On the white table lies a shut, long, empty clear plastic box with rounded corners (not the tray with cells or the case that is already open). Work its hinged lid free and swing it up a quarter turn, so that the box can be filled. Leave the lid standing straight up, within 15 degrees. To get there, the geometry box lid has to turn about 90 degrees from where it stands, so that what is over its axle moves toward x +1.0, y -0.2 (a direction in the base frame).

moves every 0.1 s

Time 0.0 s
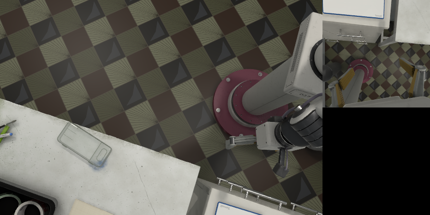C580 R572698254486598487401487504144

R500500500500500500460
R493501500498504500460
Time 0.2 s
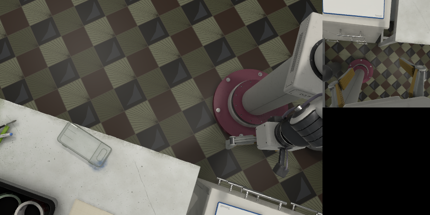C580 R572698254486598487401487505143

R483502500494510500460
R467503499490519500463
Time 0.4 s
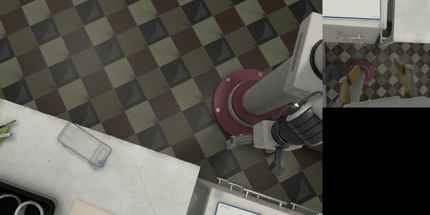C580 R569698254486598485401487511104

R451505499486527501500
R441505500485531503500
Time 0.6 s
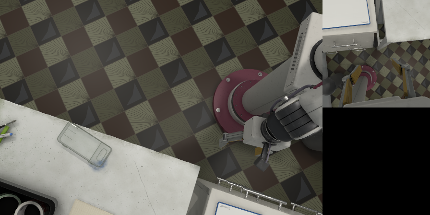C580 R560699254483596479404489527104

R439506502485531505500
R440505501487529506500
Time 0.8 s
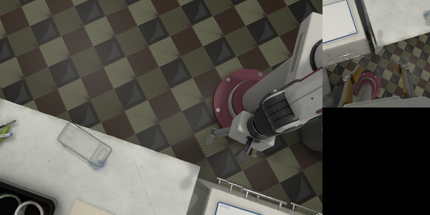C580 R550700254477594475411490545100

R439506502489528508500
R437505501490528509500
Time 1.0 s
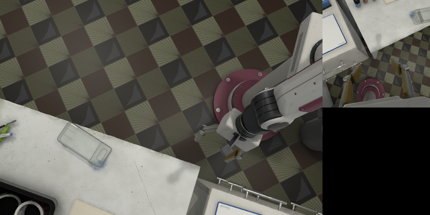C580 R540701254469591473420490559100

R438506502491527509500
R442505501493525509500
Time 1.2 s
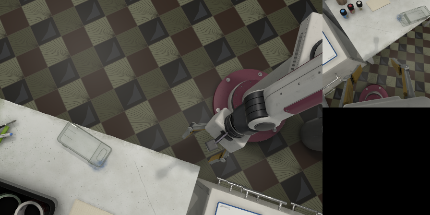C580 R530702254461588474430490571100

R446505502495523509500
R448504501496522508500
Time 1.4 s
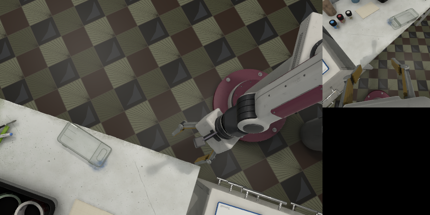C580 R521703254454586477440489579100

R444504501497524508500
R438504501497527509500
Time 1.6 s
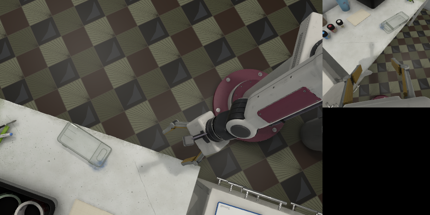C580 R513703255448583481451489587100

R431506501497530509500
R426506501497532509500
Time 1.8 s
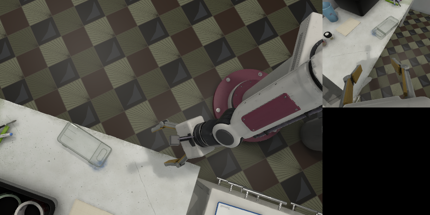C580 R501705255441580490468489594100

R426506502496533508500
R427506502495533507500
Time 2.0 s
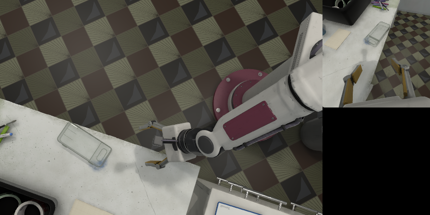C580 R489706255437578499486490599100

R431506501493532506500
R436506501491529505500
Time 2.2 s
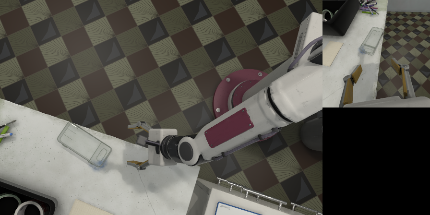C580 R477707255436576508505494600100

R441506501490527504500
R445505500489525503500
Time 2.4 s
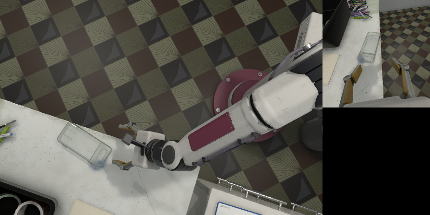C580 R468708256436576513520500598100

R448505500488523502500
R451505499487521502500
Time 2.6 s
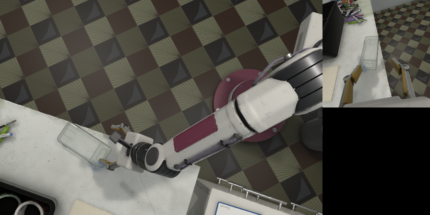C580 R459709256438577517533506594100

R456504500487518502500
R461504500487515502500
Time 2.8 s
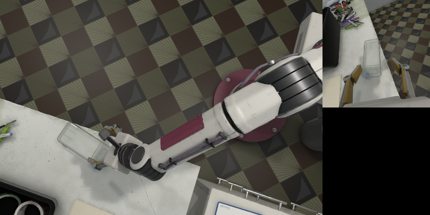C580 R452710256439578518543513589100

R472502499490510502500
R482502499493506501500
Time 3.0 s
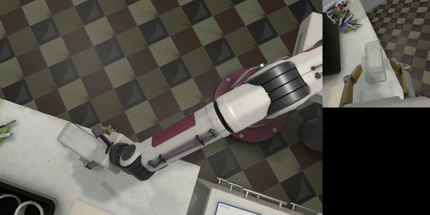C580 R448710256440578517548519586100

hold
hold
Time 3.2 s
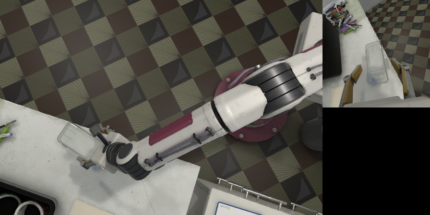C580 R446710256440579516549520585100

hold
hold
R493505499500500501500
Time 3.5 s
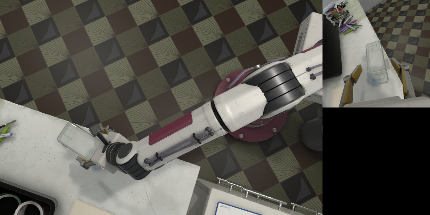C580 R446710256440578516549521585100

R488512499500501501500
R485521499499501499500
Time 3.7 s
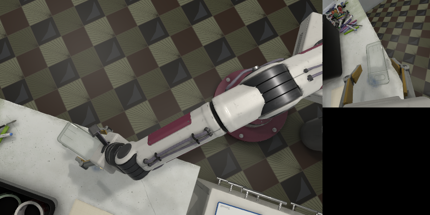C580 R445711255440578516549521585100

R486526500498500497492
R488525500498499497500
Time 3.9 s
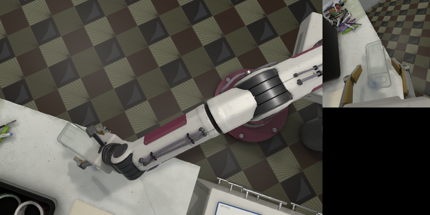C580 R442715255441579516550521584100

R491521500498499497500
R495513500
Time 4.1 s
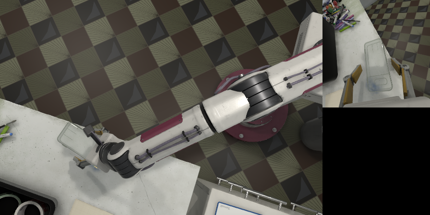C580 R441719255442580514550521584100

R497507501
hold
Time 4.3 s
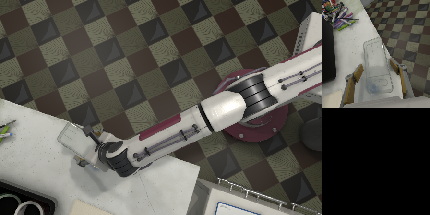C580 R440721255443581514550521584092

R499501500500499500478
hold
